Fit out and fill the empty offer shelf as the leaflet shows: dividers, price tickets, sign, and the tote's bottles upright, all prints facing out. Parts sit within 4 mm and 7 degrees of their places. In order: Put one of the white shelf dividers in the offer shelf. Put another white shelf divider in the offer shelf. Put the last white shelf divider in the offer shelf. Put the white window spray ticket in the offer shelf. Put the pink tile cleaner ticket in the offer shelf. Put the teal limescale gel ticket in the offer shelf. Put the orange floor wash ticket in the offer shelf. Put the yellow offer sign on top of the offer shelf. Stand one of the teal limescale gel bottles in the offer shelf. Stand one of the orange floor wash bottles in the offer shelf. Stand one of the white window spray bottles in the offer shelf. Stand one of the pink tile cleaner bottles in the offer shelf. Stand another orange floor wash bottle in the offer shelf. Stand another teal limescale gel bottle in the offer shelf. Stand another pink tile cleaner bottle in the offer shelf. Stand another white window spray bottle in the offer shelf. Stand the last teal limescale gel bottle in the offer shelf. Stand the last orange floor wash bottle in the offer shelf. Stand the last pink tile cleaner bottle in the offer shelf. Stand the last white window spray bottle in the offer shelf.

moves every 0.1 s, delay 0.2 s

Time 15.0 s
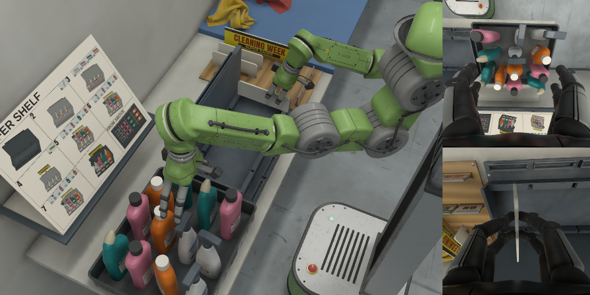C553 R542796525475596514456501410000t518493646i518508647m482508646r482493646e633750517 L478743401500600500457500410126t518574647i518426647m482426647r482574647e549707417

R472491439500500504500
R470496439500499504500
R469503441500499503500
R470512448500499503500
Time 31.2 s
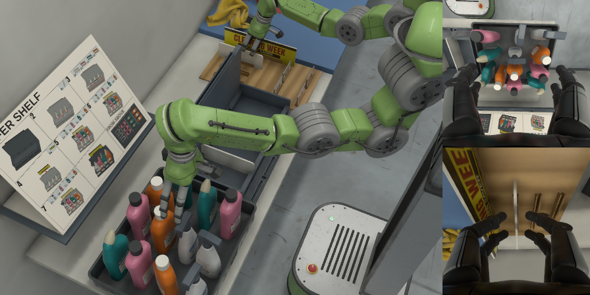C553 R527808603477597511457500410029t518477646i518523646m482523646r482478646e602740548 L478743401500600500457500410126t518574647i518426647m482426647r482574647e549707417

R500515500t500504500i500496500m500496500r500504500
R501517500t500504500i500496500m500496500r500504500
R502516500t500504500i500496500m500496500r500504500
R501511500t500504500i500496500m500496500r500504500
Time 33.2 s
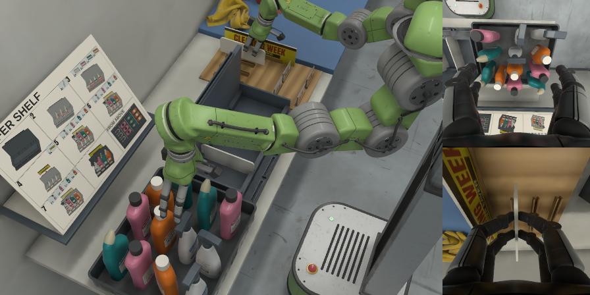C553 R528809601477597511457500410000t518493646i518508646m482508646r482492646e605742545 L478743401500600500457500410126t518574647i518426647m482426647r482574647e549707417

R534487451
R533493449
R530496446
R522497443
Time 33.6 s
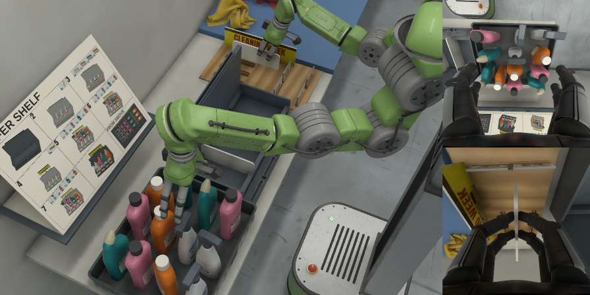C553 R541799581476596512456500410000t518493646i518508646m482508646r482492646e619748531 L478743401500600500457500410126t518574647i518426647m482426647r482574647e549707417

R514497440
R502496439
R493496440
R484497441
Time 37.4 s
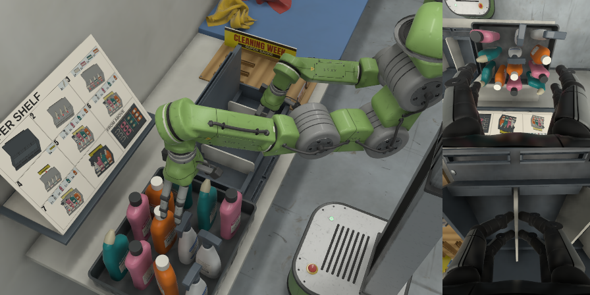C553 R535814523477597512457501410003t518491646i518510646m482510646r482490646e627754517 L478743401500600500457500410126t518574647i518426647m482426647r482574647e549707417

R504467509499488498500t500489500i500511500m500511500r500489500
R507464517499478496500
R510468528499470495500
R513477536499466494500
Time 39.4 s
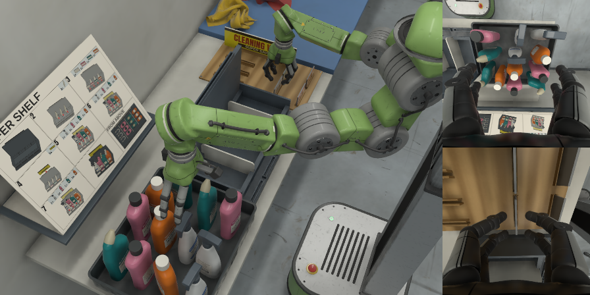C553 R551813568500600499590499457029t518478646i518523646m482523646r482478646e618746530 L478743401500600500457500410126t518574647i518426647m482426647r482574647e549707417

R501509500t500504500i500496500m500496500r500504500
R502514500t500504500
R501516501t500504500i500496500m500496500r500504500e499498501 Le499501500
R501515500501501501500t500504500i500496500m500496500r500504500e499499500
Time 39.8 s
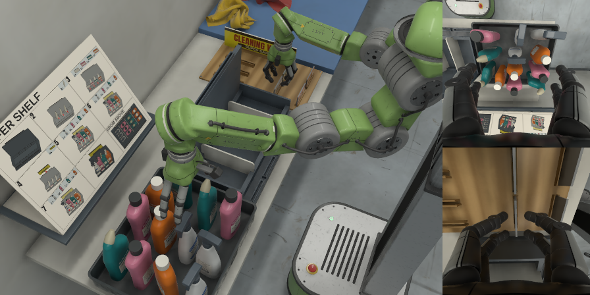C553 R551815568501600500590499457024t518480646i518521646m482520646r482480646e618746530 L478743401500600500457500410126t518574647i518426647m482426647r482574647e549707417

R501511500t500504500i500496500m500496500r500504500e499500500
R502506500t500504500i500496500m500496500r500504500
Rt500504500i500496500m500496500r500504500
Rt500504500i500496500m500496500r500504500
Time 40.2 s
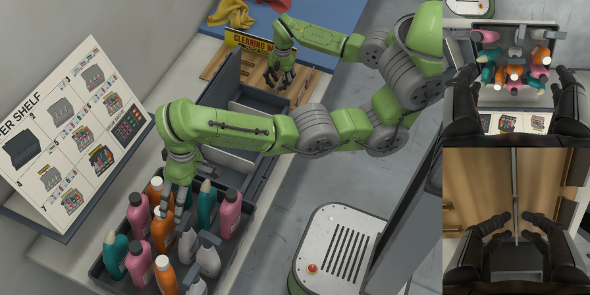C553 R551821568500600500590500456016t518485646i518517646m482517646r482484646e618746530 L478743401500600500457500410126t518574647i518426647m482426647r482574647e549707417

Rt500504500i500496500m500496500r500504500
Rt500504500i500496500m500496500r500504500
Rt500504500i500496500m500496500r500504500
Rt500504500i500496500m500496500r500504500
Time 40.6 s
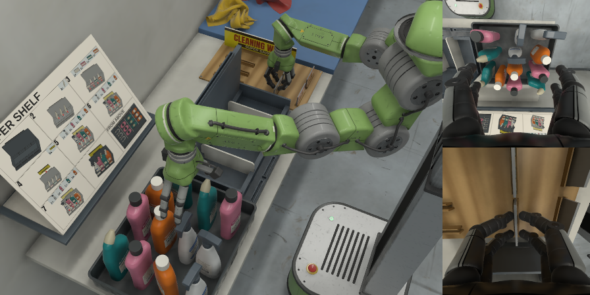C553 R551821568500600500590500456005t518490646i518512646m482511646r482489646e618747530 L478743401500600500457500410126t518574647i518426647m482426647r482574647e549707417

Rt500499500i500495500m500495500r500504500
R501498500t500499500i500501500m500501500r500502500
R501491500t500507497i500492496m500492496r500508496
R501481499t500514494i500485492m500484492r500516492
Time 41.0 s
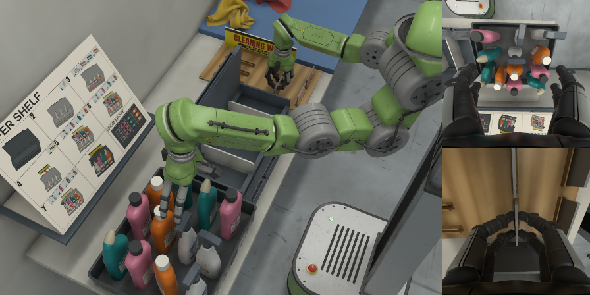C553 R551821568500600500590500456002t518491647i518509647m482509647r482491647e618747530 L478743401500600500457500410126t518574647i518426647m482426647r482574647e549707417

R501469494499500500500t500517491i500478488m500477487r500522487
R500460487t500515492m500478488r500521488
R498456473498500500500r500521489
R496459459498500501500m500479489r500520489
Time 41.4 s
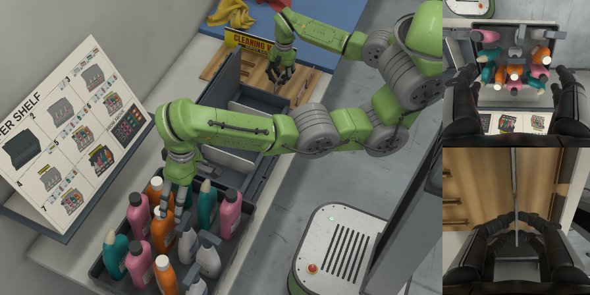C553 R551812566499600500590500456000t518494646i518508646m482508646r482493646e619745529 L478743401500600500457500410126t518574647i518426647m482426647r482574647e549707417

R493468448497499501500
R491478442497500500500
R488488438497500500500
R487495437497500501500
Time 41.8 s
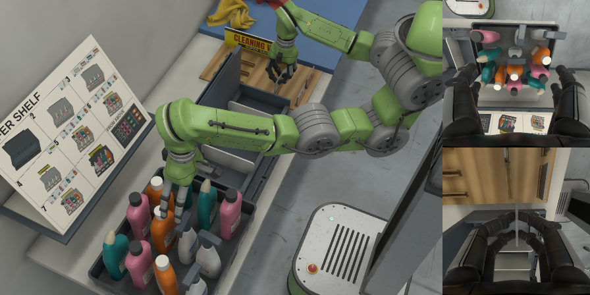C553 R549798552498600498590501457000t518494646i518508646m482508646r482493646e622743524 L478743401500600500457500410126t518574647i518426647m482426647r482574647e549707417

R487499437497500501500
R488501437497500501500
R488501437497500501500
R487501437497500501500
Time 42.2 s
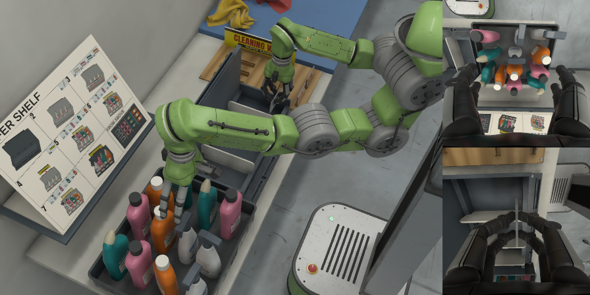C553 R543795523497600495590501456000t518494646i518508646m482508646r482493646e621743520 L478743401500600500457500410126t518574647i518426647m482426647r482574647e549707417

R487499436497500501500
R487498437
R488501437498500501500
R488505438
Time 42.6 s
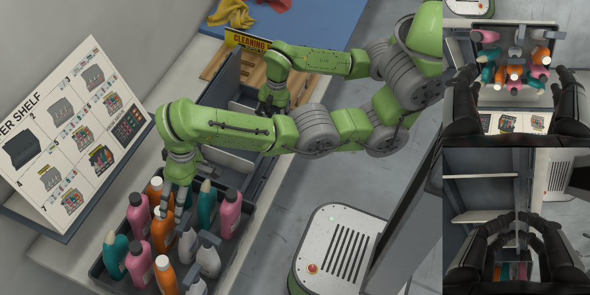C553 R538795501496600493590500456000t518494646i518508646m482508646r482493646e616744514 L478743401500600500457500410126t518574647i518426647m482426647r482574647e549707417

R488513439498500501500
R488520443498500501500
R489527450498500501500
R491529458
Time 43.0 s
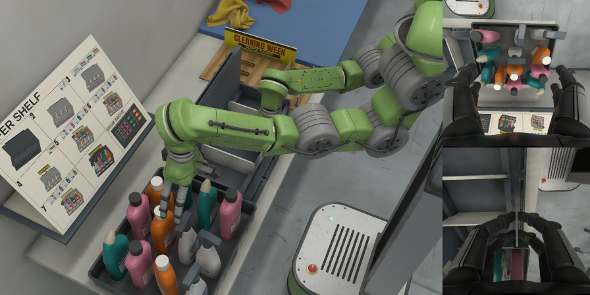C553 R532798476496600492590500457000t518494646i518508646m482508646r482493646e607742506 L478743401500600500457500410126t518574647i518426647m482426647r482574647e549707417

R494526471498500502500
R497519481
R500510492
R501503497
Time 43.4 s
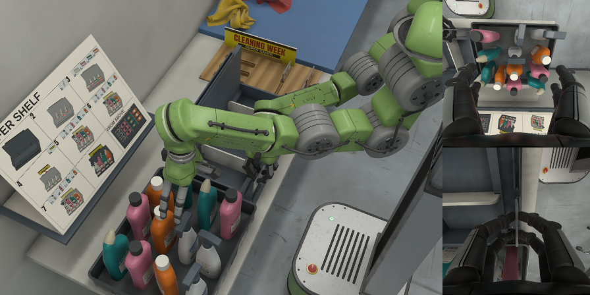C553 R527809458496600491590500457000t518494646i518508646m482508646r482493646e600741498 L478743401500600500457500410126t518574647i518426647m482426647r482574647e549707417

hold
R501499501499500500500
R501499501
hold
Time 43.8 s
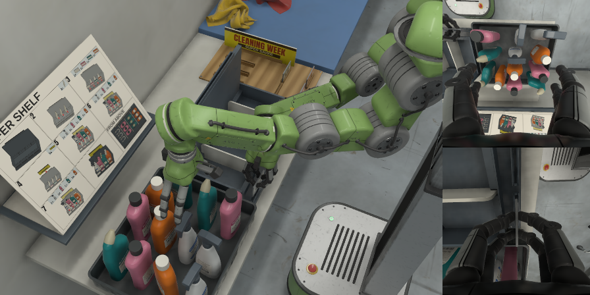C553 R527812456495599490590500457000t518494646i518508646m482508646r482493646e599741497 L478743401500600500457500410126t518574647i518426647m482426647r482574647e549707417

R501500500
R501502500500499500500
R501504500500498499500
R502506501500498499500
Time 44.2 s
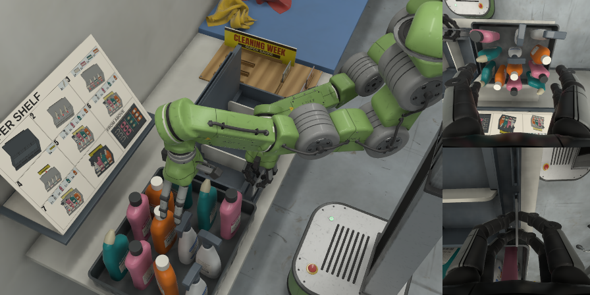C553 R527812456495599489590500457000t518494646i518508646m482508646r482493646e599741497 L478743401500600500457500410126t518574647i518426647m482426647r482574647e549707417

R501507500
R501507501501500500500
R501506501503500499500
R501508499507500497500
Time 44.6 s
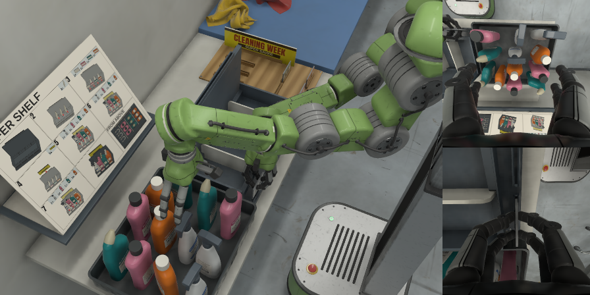C553 R527815456496599489591499459000t518494646i518508646m482508646r482493646e598741496 L478743401500600500457500410126t518574647i518426647m482426647r482574647e549707417

R499509496509500496500
R500506497507500497500
hold
R502500501501500500500
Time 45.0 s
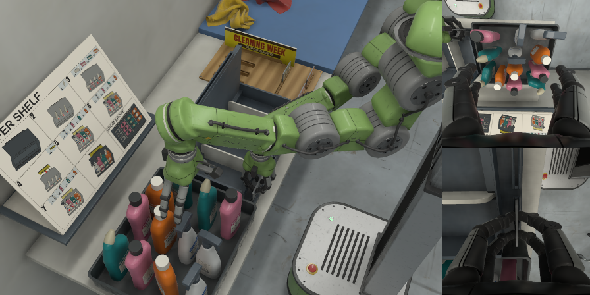C553 R526818455501600499591499458000t518494646i518508646m482508646r482493646e593737492 L478743401500600500457500410126t518574647i518426647m482426647r482574647e549707417

hold
hold
Rt500511495i500483492m500484493r500515493
R502499501t500504499i500494498m500494498r500505498
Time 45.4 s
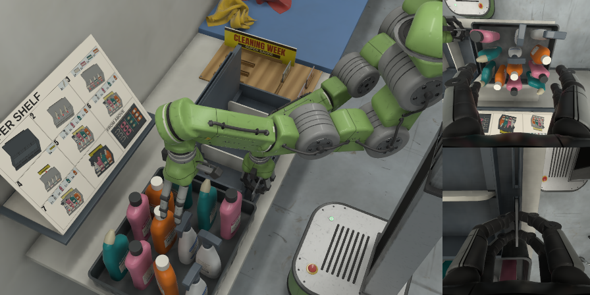C553 R526818455501600501591499459000t518494646i518508646m482508646r482493645e591735491 L478743401500600500457500410126t518574647i518426647m482426647r482574647e549707417

Rt500499500i500501500m500501500r500499500
Rt500499500i500501500m500501500r500499500
R501499501t500498499i500502499m500502499r500499499
R501496501i500502500m500502500r500498500
R501487501t500494500i500506500m500506500r500494500
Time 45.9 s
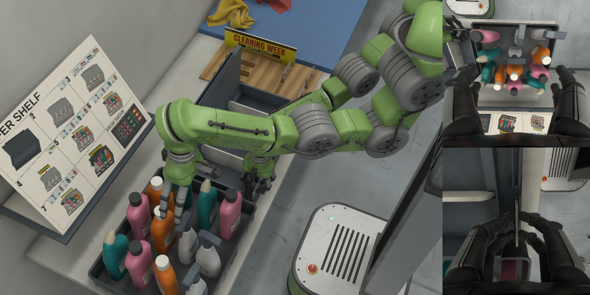C553 R526818455501600501591499458002t518492646i518510646m482509646r482491646e592736491 L478743401500600500457500410126t518574647i518426647m482426647r482574647e549707417

R503477503t500488501i500511501m500511501r500488501
R509469515t500488501m500511501r500488501
R516465529t500492500i500507500m500508500
R523467543t500496500m500504500
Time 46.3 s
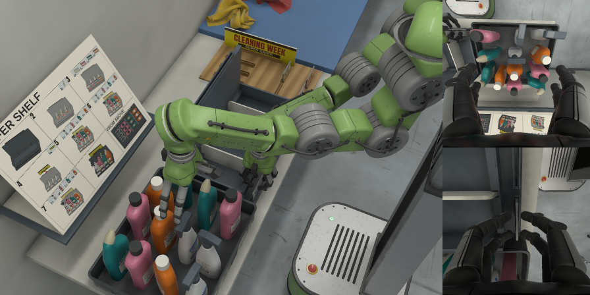C553 R527812456501600500591499459018t518483647i518518646m482517646r482484646e593736492 L478743401500600500457500410126t518574647i518426647m482426647r482574647e549707417

R526475552i500502500r500498500
R528484558
R528491560501501499500
R528497561
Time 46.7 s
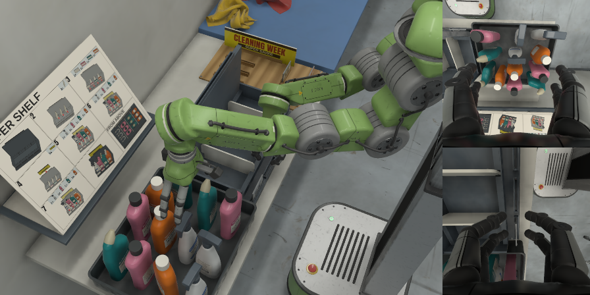C553 R536800474500600500591500458029t518477647i518522646m482523647r482477647e605741502 L478743401500600500457500410126t518574647i518426647m482426647r482574647e549707417

R527500561
R527501561
R527500562500500500500
R527500562
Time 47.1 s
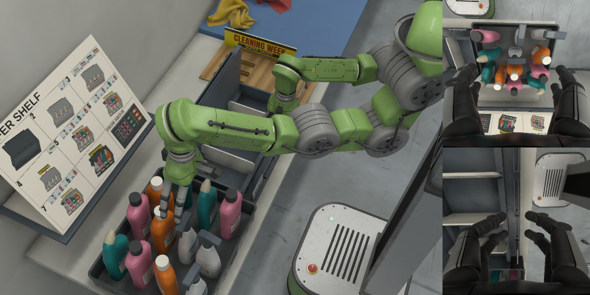C553 R547798499500600500591500458029t518477647i518523647m482523647r482477647e620745513 L478743401500600500457500410126t518574647i518426647m482426647r482574647e549707417

R527500562
R527500562
R527502562
R526507561501501500500
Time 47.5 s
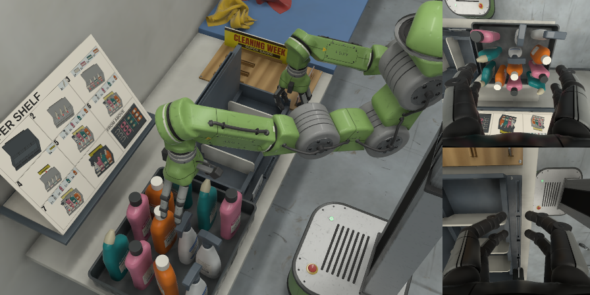C553 R556798520500600499591500458029t518477647i518523647m482523647r482477647e633745517 L478743401500600500457500410126t518574647i518426647m482426647r482574647e549707417

R525513560
R523521553
R519527545
R513527530
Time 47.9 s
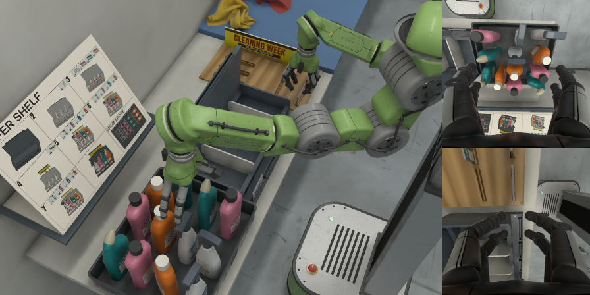C553 R568802547499600498590500457029t518477647i518523647m482523647r482477647e638745518 L478743401500600500457500410126t518574647i518426647m482426647r482574647e549707417

R508522516
R504513506
R502504502
R501500501501500500500
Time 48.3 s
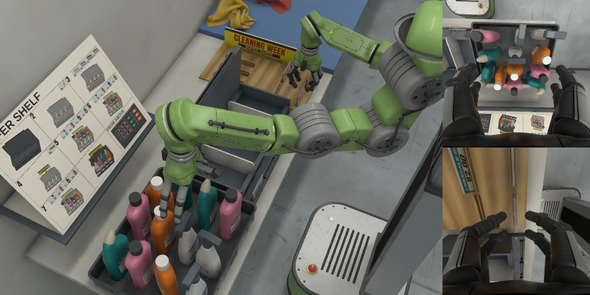C553 R572812558500600499590499457029t518477647i518523647m482523647r482477647e638747518 L478743401500600500457500410126t518574647i518426647m482426647r482574647e549707417

hold
R501500500t500503500i500497500m500497500r500503500
R501504500t500505500i500495500m500495500r500505500
R500509500t500505500i500495500m500495500r500505500
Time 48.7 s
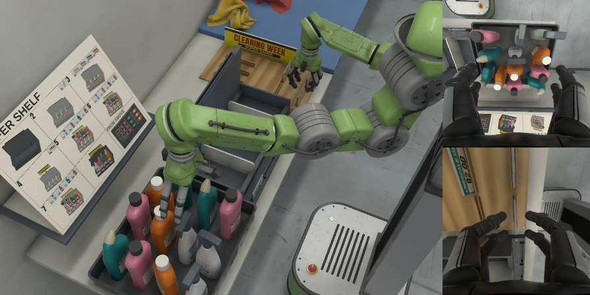C553 R572812558500600500590500457029t518477647i518523647m482523647r482477647e638748518 L478743401500600500457500410126t518574647i518426647m482426647r482574647e549707417

R500515501501500500500t500505500i500495500m500495500r500505500
R500518501t500505500i500495500m500495500r500505500
R500516500t500505500i500495500m500495500r500505500
R501512500t500505500i500495500m500495500r500505500
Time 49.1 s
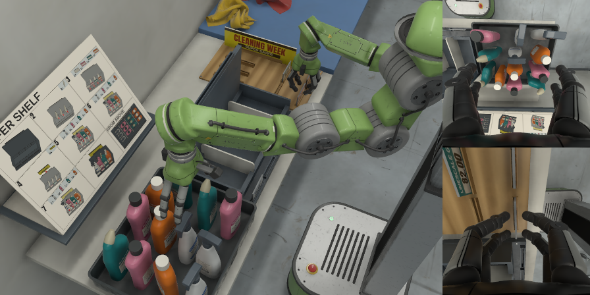C553 R572817558501600500590500457017t518483647i518517647m482517647r482483647e638748519 L478743401500600500457500410126t518574647i518426647m482426647r482574647e549707417

R502506500t500505500i500495500m500495500r500505500
Rt500505500i500495500m500495500r500505500
Rt500505500i500495500m500495500r500506500
Rt500505500i500495500m500495500r500506500
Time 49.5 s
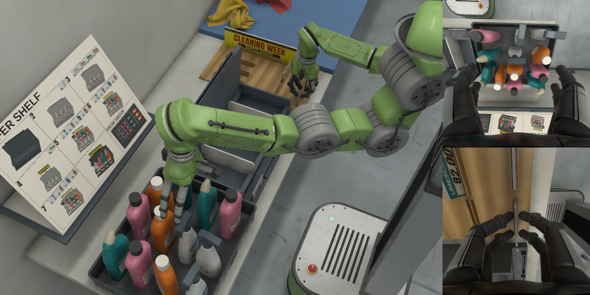C553 R572821558501600501590500457005t518490647i518511647m482511647r482489647e637750519 L478743401500600500457500410126t518574647i518426647m482426647r482574647e549707417

Rt500501499i500498499m500498499r500502499
R501500501t500506496i500490495m500490495r500509495
Rt500512493i500481490m500482490r500517490
Rt500516492i500477488m500477488r500522488
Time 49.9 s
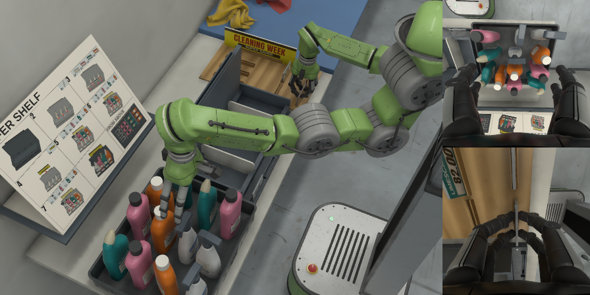C553 R572821558500600501590500457001t518492647i518509648m482509648r482492648e637750519 L478743401500600500457500410126t518574647i518426647m482426647r482574647e549707417

R501498500
R501490499m500479489
R500480497
R496470488499500501500
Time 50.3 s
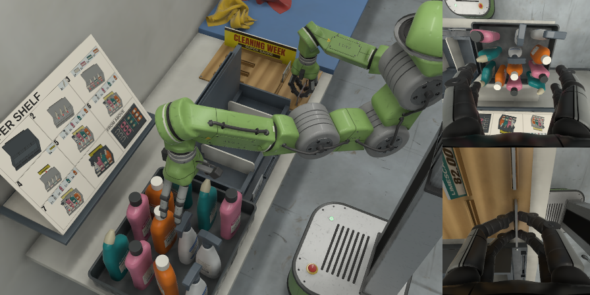C553 R572821558500600501590500457000t518493646i518508646m482507646r482493646e637750519 L478743401500600500457500410126t518574647i518426647m482426647r482574647e549707417

R492465476498500501500
R486467460497500501500
R481473449497500501500
R477481442497500501500
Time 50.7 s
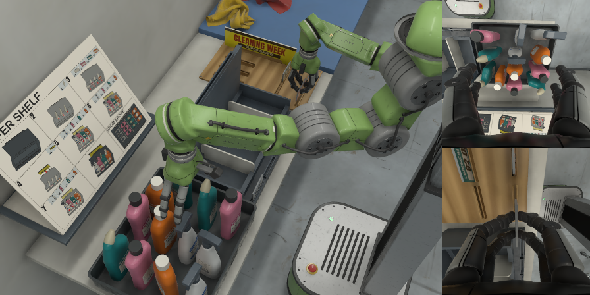C553 R569808552499600500590501457000t518493646i518508646m482507646r482493646e639747518 L478743401500600500457500410126t518574647i518426647m482426647r482574647e549707417

R476487439497500501500
R476492438497500501500
R476494438496500501500
R475496438496500501500
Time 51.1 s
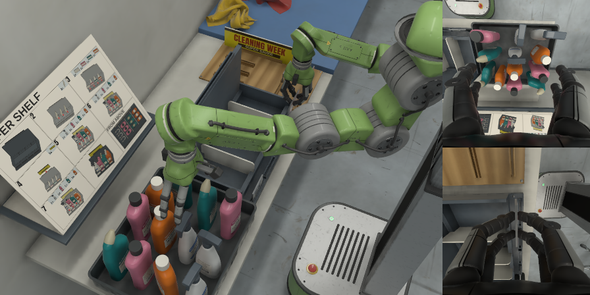C553 R559801528498600497590501457000t518493646i518508646m482507646r482493646e637746518 L478743401500600500457500410126t518574647i518426647m482426647r482574647e549707417

R475497438496500501500
R475502438497500501500
R476507440497500501500
R479517447
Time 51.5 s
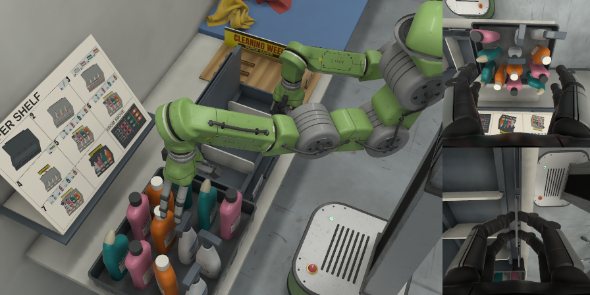C553 R550800506497600494590500457000t518493646i518508646m482507646r482493646e628747516 L478743401500600500457500410126t518574647i518426647m482426647r482574647e549707417

R482524456498500502500
R489526471498500502500
R495522484
R499513495
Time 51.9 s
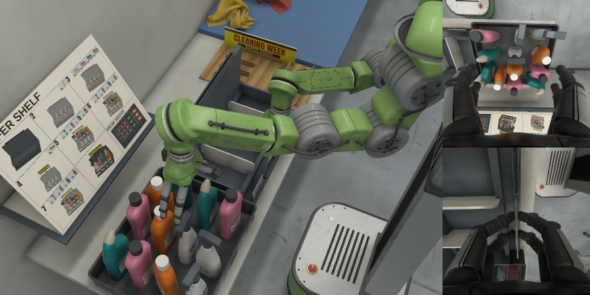C553 R539807482496600492590500457000t518493646i518508646m482507646r482493646e617747510 L478743401500600500457500410126t518574647i518426647m482426647r482574647e549707417

hold
hold
hold
R501501499499499500500
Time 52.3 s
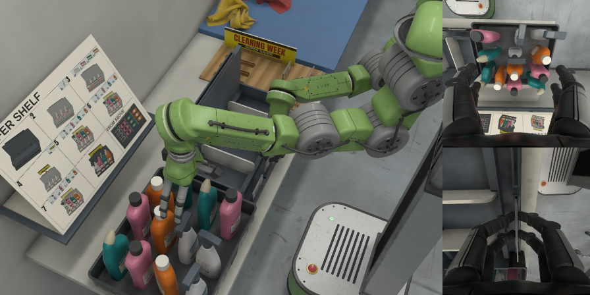C553 R538812480495599491590500457000t518493646i518508646m482507646r482493646e615748509 L478743401500600500457500410126t518574647i518426647m482426647r482574647e549707417

R501503499498499500500
R501506499
R501507500500500500500
R501506501501500499500
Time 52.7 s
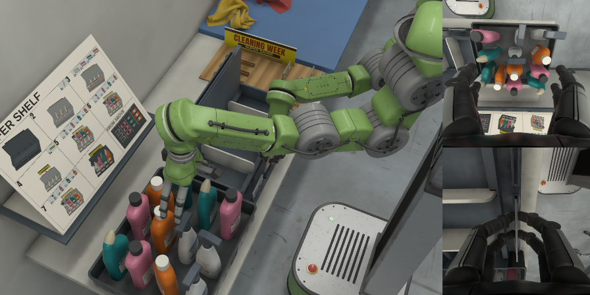C553 R538813479495599489591500458000t518493646i518508646m482507646r482493646e615748509 L478743401500600500457500410126t518574647i518426647m482426647r482574647e549707417

R501506501503500498500
R501508499507500497500
R500510496509500496500
R499506496507500497500
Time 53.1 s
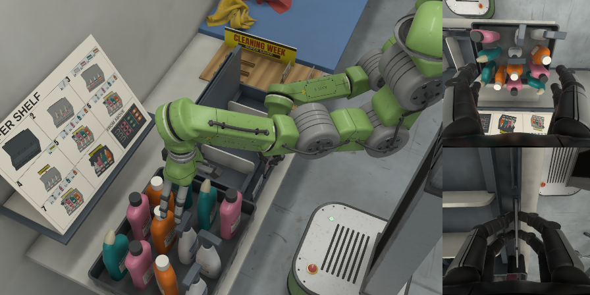C553 R538816479498600492591499458000t518493646i518508646m482507646r482493646e614748509 L478743401500600500457500410126t518574647i518426647m482426647r482574647e549707417

hold
hold
hold
R502499501t500511494i500483491m500484492r500516492
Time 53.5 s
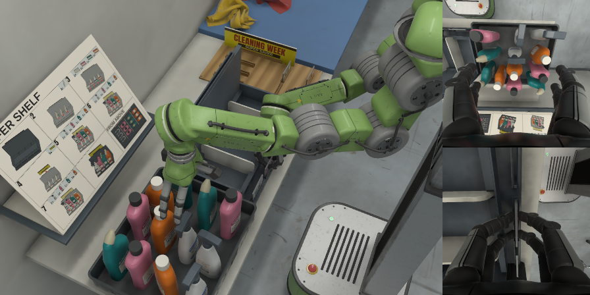C553 R538819478501600500591499458000t518493646i518508646m482507646r482493646e609747505 L478743401500600500457500410126t518574647i518426647m482426647r482574647e549707417

Rt500504499i500494498m500494498r500506498
Rt500499500i500501500m500501500r500499500
R501499500t500499500i500501500m500501500r500499500
R501498500t500498500i500502500m500502500r500498500
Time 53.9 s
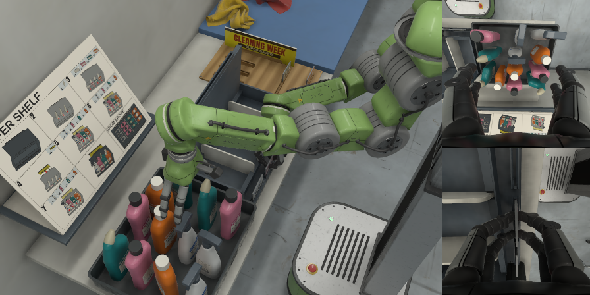C553 R538818479501600500591499458000t518492646i518508646m482508646r482492646e609747506 L478743401500600500457500410126t518574647i518426647m482426647r482574647e549707417

R501496501t500498500i500502500m500502500r500498500
R501488501t500494500i500505500m500505500r500495500
R502478504t500489500i500511500m500511500r500489500
R504467515t500489500i500511500m500512500r500488500
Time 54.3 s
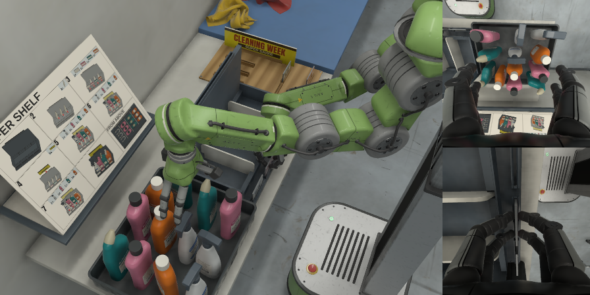C553 R538817479501600500591499458005t518490646i518511647m482510646r482490646e609747506 L478743401500600500457500410126t518574647i518426647m482426647r482574647e549707417

R509463530t500492500
R512467545
R514474556i500502500
R514484563
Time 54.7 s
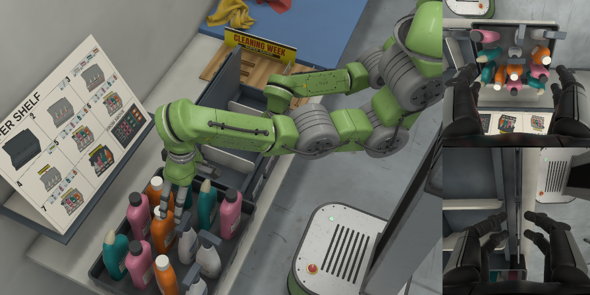C553 R540804486500600499591499458027t518478647i518521647m482522646r482478646e613746508 L478743401500600500457500410126t518574647i518426647m482426647r482574647e549707417

R514490565501500500500
R514496565
R514498565
R515500566
